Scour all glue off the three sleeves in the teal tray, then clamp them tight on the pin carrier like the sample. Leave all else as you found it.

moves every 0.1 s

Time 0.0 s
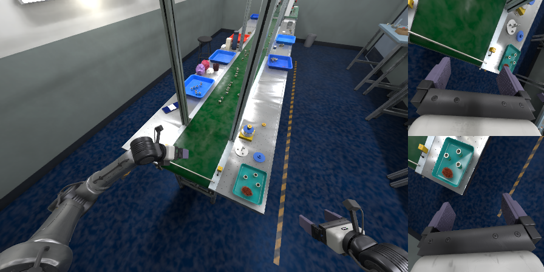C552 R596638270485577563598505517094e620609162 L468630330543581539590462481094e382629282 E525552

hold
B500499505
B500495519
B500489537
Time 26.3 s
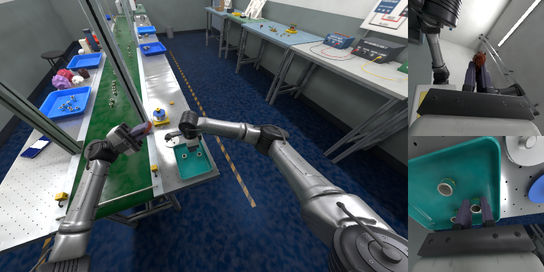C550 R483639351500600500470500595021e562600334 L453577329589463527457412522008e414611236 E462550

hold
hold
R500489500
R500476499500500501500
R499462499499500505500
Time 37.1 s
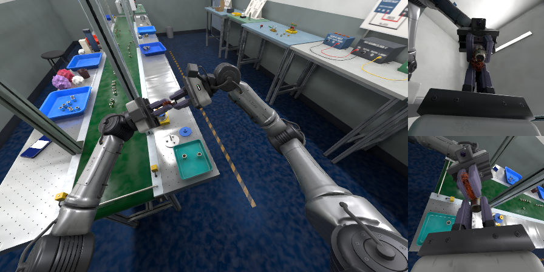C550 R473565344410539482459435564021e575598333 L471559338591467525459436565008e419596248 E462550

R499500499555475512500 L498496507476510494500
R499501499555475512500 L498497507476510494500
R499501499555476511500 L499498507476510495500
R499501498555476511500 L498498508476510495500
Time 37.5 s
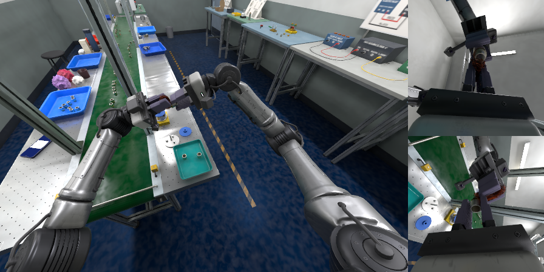C550 R473565344410539482464409482021e574599333 L470558340592468523467466588008e419590250 E462550

R499500498555476512500 L499498508476511495500
R500500499547479510500 L499499507480509496500
R500500500510495502500 L501502502496502499500
R499500499471512494500 L503503497513494503500
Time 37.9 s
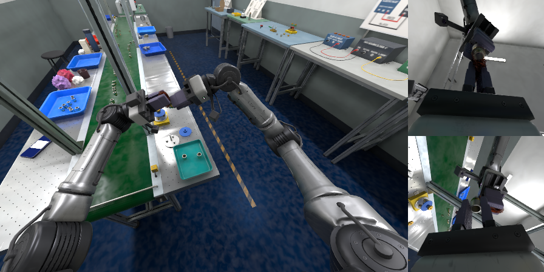C550 R473565344410539481477420444021e573600333 L469557342593469521473482595008e421585252 E462550

R499500499450522489500e500498501 L503504494522490505500
R499499499444524488500 L504503493525490505500
R499499501444525489500 L504505493525490505500
R500499501444525489500 L505505494524490505500
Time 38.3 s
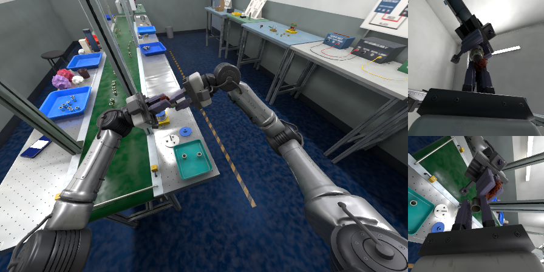C550 R473565344410540481457413525021e574599333 L470558340591467524461450577008e419591250 E462550

R500500501444525488500 L505506494524490506500
R499499501443525488500 L506507494525490506500
R498499501443525488500 L505507495525490505500
R499499501444525489500 L505508496524490505500
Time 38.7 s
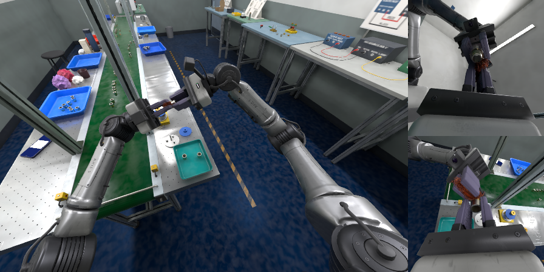C550 R473565344410540481467470590021e575597334 L471560337590465526456424548008e420597247 E462550

R499499501444525489500 L506508497524490506500
R499499500444525489500 L507508497525490506500
R499498500444525489500 L507509498524490505500
R499498500443525489500 L507510498524490506500
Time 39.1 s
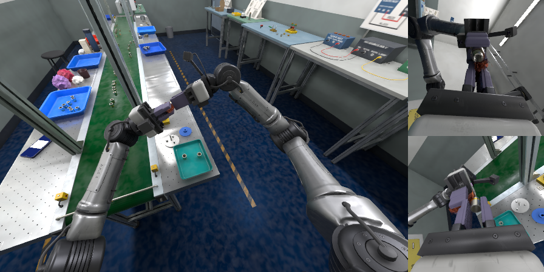C550 R473565344410539481502548588021e577595334 L473563336589462527458410512008e422604246 E462550

R499499499443524488500 L505509500524490506500
R499499499443524488500 L505509501525490506500
R499498500444525488500 L505509502525490505500
R499498500444525489500e502498500 L505510503524490506500
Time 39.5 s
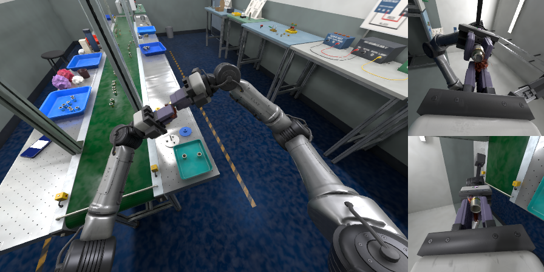C550 R473565344410540481536591521021e579593334 L474566336587459527466410474008e427609246 E462550

R499499499444524489500 L504508504524489505500
R498500498443524488500 L503508504524489505500
R499500499443524488500 L504509505524489506500
R499499499443524489500 L504509506524490506500
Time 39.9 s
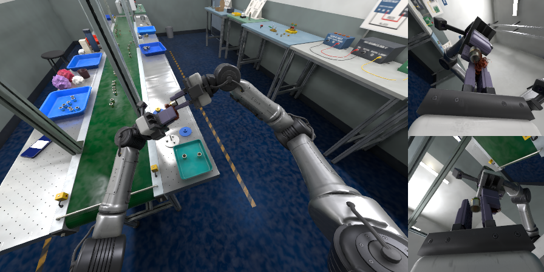C550 R473565344410539481542567439021e581592334 L475568338586457526479423439008e432612248 E462550

R498498498443524489500 L505509507524490506500
R499499498447523489500 L503506506522490505500
R500501499466514493500 L502503504514494503500
R499501498486505497500 L501502502506497502500
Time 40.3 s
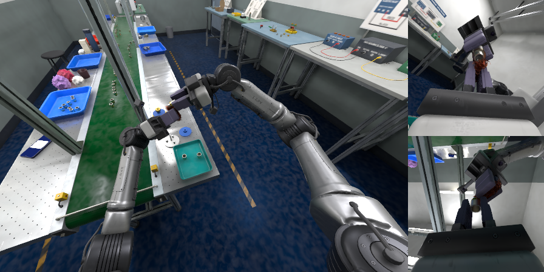C550 R473565344410539482526515405021e582589335 L476571339586455523491440420008e437613249 E462550

R499501498496501499500 L501501502501499501500
hold
R499500499 L501500501
hold
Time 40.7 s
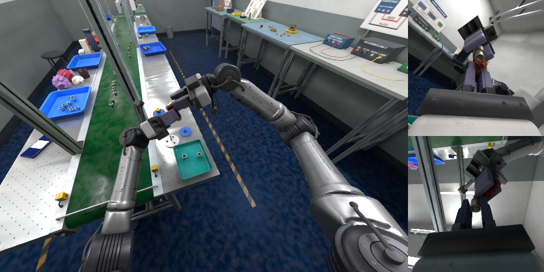C550 R473565344410539482526514404021e582589335 L476571339586455524491441420008e437613249 E462550

R499501499511495502500 L501499500495503499500
R499501499532485507500 L500497497485507497500
R499501498548478510500 L500495496478509496500
R499501498554476511500 L499494495476510495500
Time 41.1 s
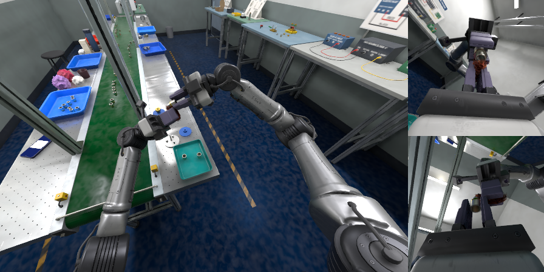C550 R473565344410539481540560431021e581590335 L476569338587457526481425437008e435613248 E462550

R499501499555476512500 L499494496476511495500
R499501500555476512500 L499494497476511495500
R499502500555476511500 L499493497476511495500
R500503500556477511500 L498491497476510494500
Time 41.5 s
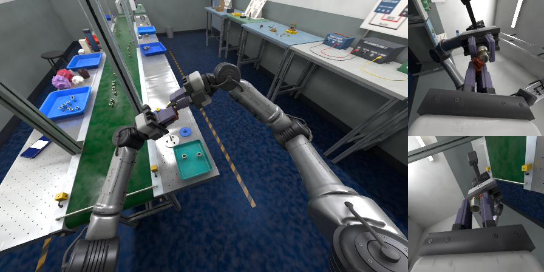C550 R473564344410539481537592511021e579593334 L475567337588460527468410470008e429611247 E462550

R500503500555477511500 L498491498476510494500
R500502500555476511500 L497492499477511495500
R499502500555476511500 L497492500477511495500
R499502500555476511500 L497492501476510495500
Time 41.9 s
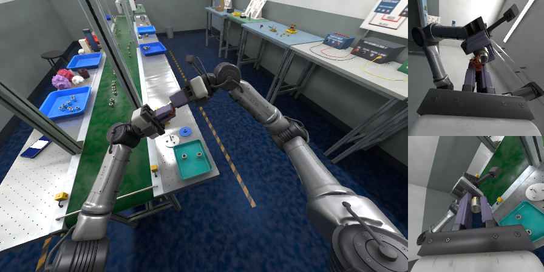C550 R473564344409538481507556582021e577595334 L474564336589463527459409509008e424606246 E462550

R499503499555476511500 L497491501476510495500
R499504499555476511500 L497491502477510494500
R499502499555476511500 L497494504477510495500
R500501499555476511500 L497494505476510495500
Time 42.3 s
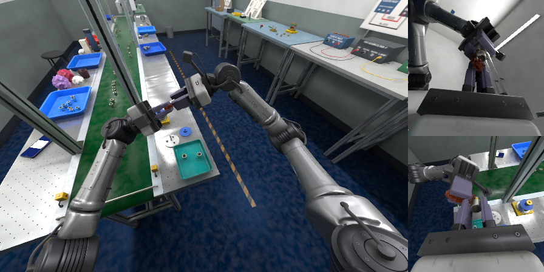C550 R473564344410539482472479594021e576597334 L472561337590466526457422545008e420600247 E462550

R499501498555476511500 L497494505476511495500
R499502498556475511500 L497494505476510494500
R499501498555475511500 L498496506476510494500
R499501499554476511500 L498497507476510495500
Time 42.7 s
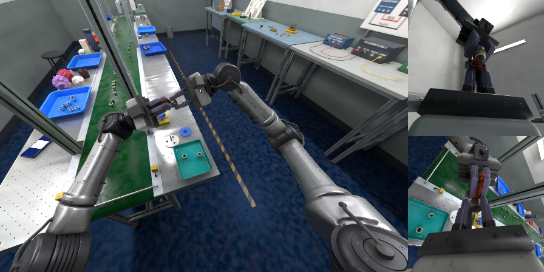C550 R473565344410539482457417536021e575598333 L471559339591467524461447575008e419593248 E462550

R499501499555476511500 L499497508476511495500
R499501498555475511500 L499497508476510495500
R499501498555475512500 L499498508476510495500
R499500499555476512500 L499500508476510495500
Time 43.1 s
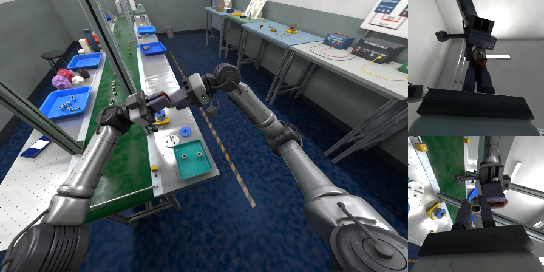C550 R473565344410539481474416452021e573600333 L469557342593469521471479594008e420587251 E462550

R499500499531486507500 L500501505
R500500499489504498500 L502502499505498501500
R500500499457518491500 L503503495519492504500
R499500499446524488500e500498501 L504504493525489505500
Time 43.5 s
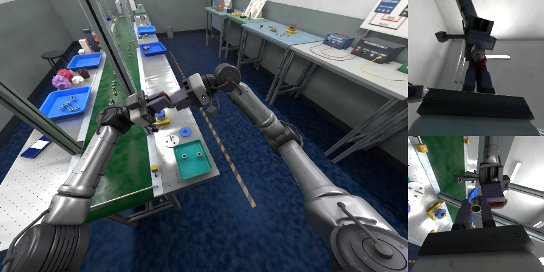C550 R473565344410539481467410472021e574600333 L470557341592469522468470590008e420587251 E462550

R499499500445524488500 L504504493525489505500
R499499500444524489500 L503505494525490505500
R499499501444525489500 L504505494524490506500
R499499501444525488500 L506506494524490506500
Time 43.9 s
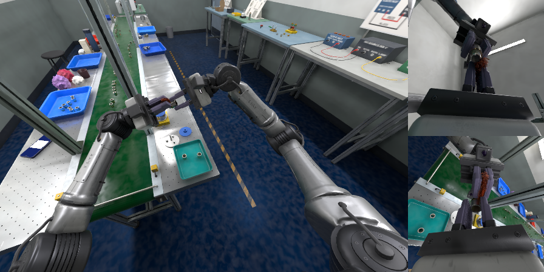C550 R473565344410539481457429556021e574599333 L471559339591467525459439568008e419593248 E462550

R499500501445525488500 L507507494524490505500
R499500501445524489500 L505507496525490505500
R499499501445524489500 L505508496524490506500
R499498500444525489500 L506509497524490506500
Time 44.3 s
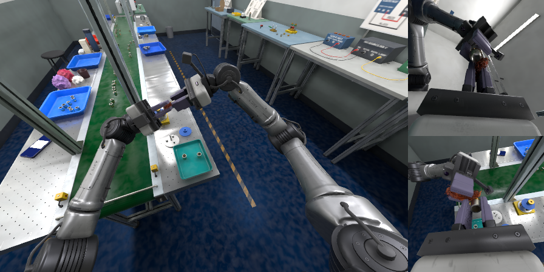C550 R473565344410540481479500598021e576597334 L472561337589465527456417535008e420600247 E462550

R499498500444525489500 L506509498524491506500
R499498500444525489500 L507510498524491506500
R499499500445524489500 L505509500524490505500
R499500499445524488500 L504509501524489505500
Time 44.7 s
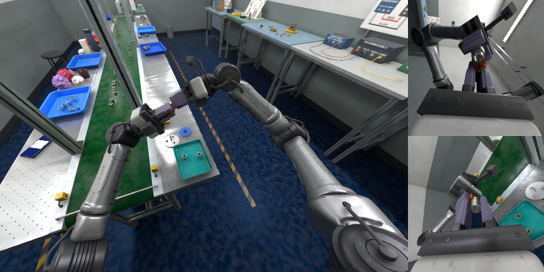C550 R473565344410539481517571568021e578595334 L473564336588461527461408498008e423606246 E462550

R499499499444524489500 L505509502524489505500
R499498499444524489500 L505509502524490506500
R499499499444524489500 L504509503524490506500
R499499499445524489500 L504508504524490506500
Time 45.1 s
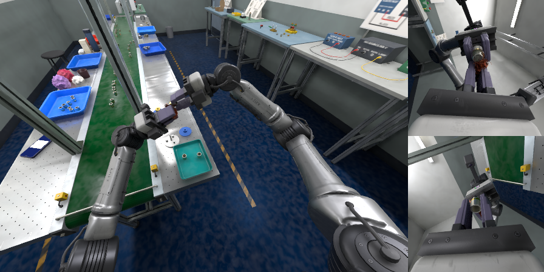C550 R473565344410539482542590488021e580593334 L475567337587459527471413460008e428610247 E462550

R499500499444524489500 L504509505525490505500
R499499499444523489500 L504508505524490505500
R499499498444523489500 L504508506524489506500
R498498498444524489500 L504508507524489506500
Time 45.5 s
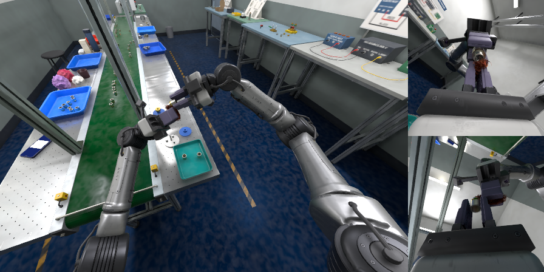C550 R473565344410539482535543417021e582590335 L476570338586456525485432429008e434613248 E462550

R499501499468513493500 L502504504514494503500
R499501499511494502500 L501500500495503499500
R499501498542481509500 L500496497481508496500
R498501498554477511500 L499494495476510495500
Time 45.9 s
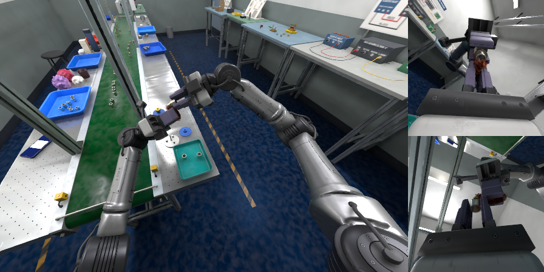C550 R473564344410538481540560430021e582590335 L476569338586456525481426436008e435613248 E462550

R499501499556476512500 L499493496475511495500e489497496
R499501500556475511500 L498493497475511495500e489495497
R500502500556476511500 L498492497476511495500
R499503500556476511500 L498492497477511495500
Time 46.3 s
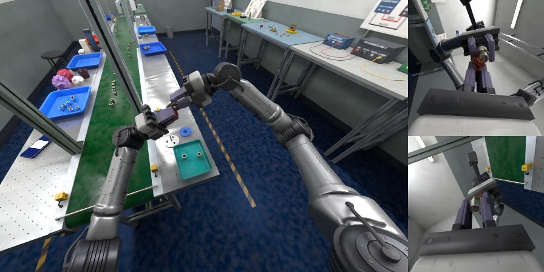C550 R473564344410539481538592510021e579592334 L475567337587460527468410471008e429611247 E462550

R499503500556476512500 L498491498477511495500
R499502500556476511500 L497492499476510495500
R500503500556476511500e492508499 L497492500476510495500
R500503499556476511500 L497492501477510494500
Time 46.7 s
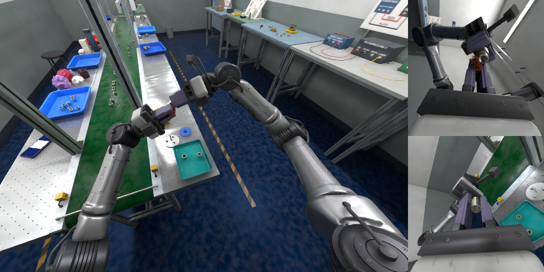C550 R473564344409538481507557582021e577595334 L474564336589463527460409509008e424606246 E462550

R499503499556475511500 L497492502477510494500
R499504499556476510500 L498491502477510494500
R499502499556475511500 L497493503476510495500
R499501498556475511500 L497494504476511495500
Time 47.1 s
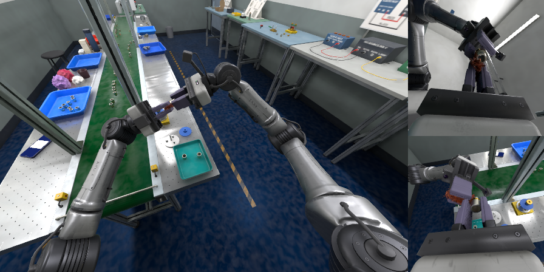C550 R473564344410539482472479594021e576597334 L472561337590465526457422545008e421601247 E462550

R499502498555475511500 L497494505476511495500
R499502498556475511500 L498494506476510495500
R499501499556475512500 L498496507476510495500
R499501499556475512500 L498496507476510495500
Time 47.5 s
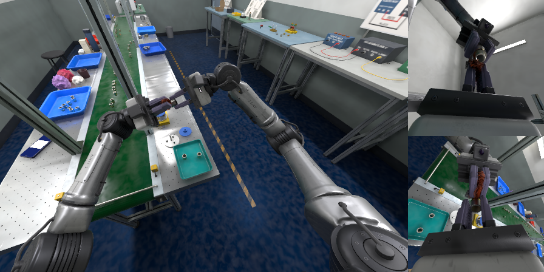C550 R473564344410539482457417537021e574598333 L471558339592468524461447575008e419594249 E462550

R499502499556475512500 L498497507476510495500
R499501498556475511500 L498498507476510495500
R499501497556475511500 L498498509476510494500
R499500499556475512500 L499500509476510494500
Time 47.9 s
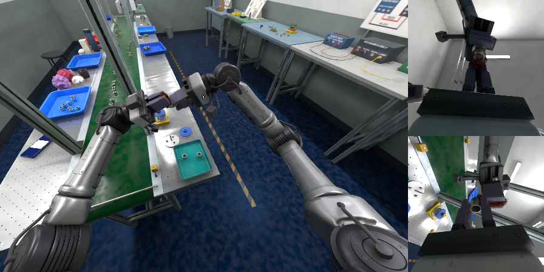C550 R473565344410539482474416452021e573600333 L469557342592468521471480594008e420587251 E462550

R500500500543481509500 L500500507482508496500
R500500499522490505500 L501501503491504498500
hold
hold
